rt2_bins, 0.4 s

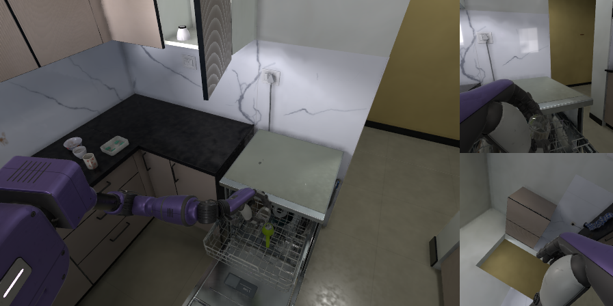R 651 -106 1442, 12 98 17, 99 -13 2, 168, tips 26 -19 216, 37 182 218, 7 183 219, -22 184 213, -49 181 180. L 763 684 846, 64 3 -76, -33 -89 -32, 54, tips 26 -41 217, 41 -121 219, 10 -123 220, -18 -75 98, -39 -73 89. Camera 680 -138 1949, -8 76 -65, 100 8 -2

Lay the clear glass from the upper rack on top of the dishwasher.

0 128 128 128 128 128 128 0 128 128 128 128 128 128 128 128 128 128 128 128 128 128 128 106 129 171 155 176 119 195 128 128 128 128 128 128 128 128 128 128 128 128 128 128 128
